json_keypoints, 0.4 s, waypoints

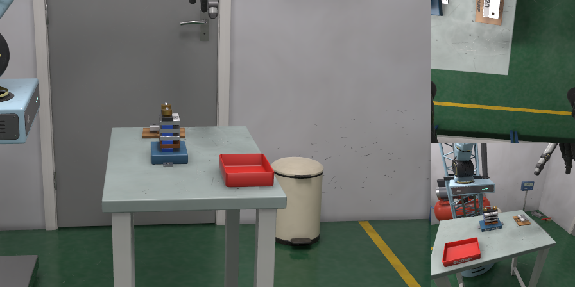R 636 372 352, 0 0 -100, 0 100 0, 152, tips 0 -93 176, 30 124 157, 0 90 178, -30 124 157. Camera 361 -1657 533, 14 95 -27, 99 -14 1
{"arm": {"points": [636.2, 371.8, 472.3, 636.3, 285.6, 352.3, 636.3, 457.9, 352.2], "thumb": [0.0, -92.9, 175.8], "index": [30.3, 124.3, 157.4], "middle": [0.0, 90.1, 178.2], "ring": [-30.3, 124.3, 157.4]}}

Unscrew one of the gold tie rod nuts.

{"arm": {"points": [628.4, 352.8, 462.3, 607.9, 272.6, 342.4, 649.1, 432.7, 342.2], "thumb": [0.0, -83.8, 176.0], "index": [30.3, 124.7, 157.3], "middle": [0.0, 81.4, 178.3], "ring": [-30.3, 124.7, 157.3]}}
